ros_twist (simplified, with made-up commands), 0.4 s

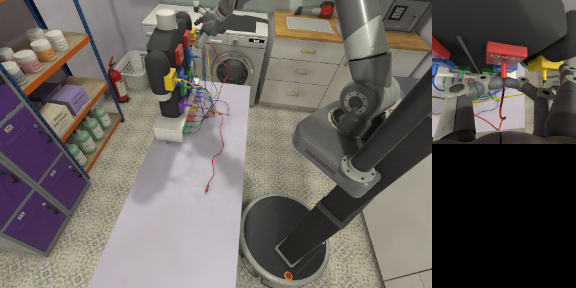R 805 140 397, 54 33 -77, 71 -68 21, 0, tips 0 -13 156, 30 113 166, 0 9 159, -30 109 169. Base. Camera -99 689 887, 51 -39 -76, -58 -81 3

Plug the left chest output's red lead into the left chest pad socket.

twist: {linear: {x: 0.018, y: 0.030, z: -0.003}, angular: {x: 0.00, y: 0.00, z: 0.00}}
gripper: {position: 0.000}
thumb: {thumb_x: 0.000, thumb_y: 0.000, thumb_z: 0.000}
index: {index_x: 0.000, index_y: -0.024, index_z: 0.014}
middle: {middle_x: 0.000, middle_y: -0.002, middle_z: -0.001}
ring: {ring_x: 0.000, ring_y: -0.002, ring_z: 0.003}
cmd_vel: {linear: {x: -0.001, y: 0.000}, angular: {z: -0.004}}
